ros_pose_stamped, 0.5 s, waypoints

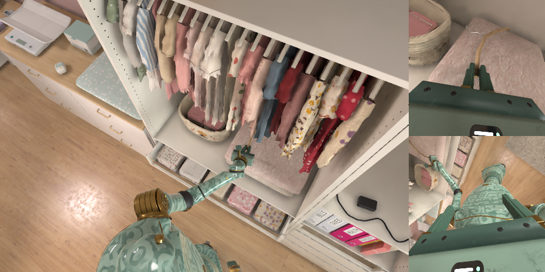R 243 -73 1644, -3 26 -96, -5 -96 -26, 110. L 491 545 1037, 50 70 -50, 84 -54 9, 12. Camera 231 -48 2449, 3 46 -89, 97 -22 -8
right_pose: {position: {x: 0.2434, y: -0.0728, z: 1.6442}, orientation: {x: -0.991, y: 0.023, z: 0.016, w: 0.132}}
right_gripper: {position: 0.1100}
left_pose: {position: {x: 0.4911, y: 0.5448, z: 1.0374}, orientation: {x: -0.750, y: -0.435, z: -0.455, w: 0.206}}
left_gripper: {position: 0.0121}

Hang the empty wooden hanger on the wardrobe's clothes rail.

right_pose: {position: {x: 0.2430, y: -0.0727, z: 1.6443}, orientation: {x: -0.991, y: 0.023, z: 0.015, w: 0.132}}
left_pose: {position: {x: 0.4707, y: 0.4712, z: 1.0635}, orientation: {x: -0.803, y: -0.318, z: -0.501, w: -0.046}}
left_gripper: {position: 0.0002}
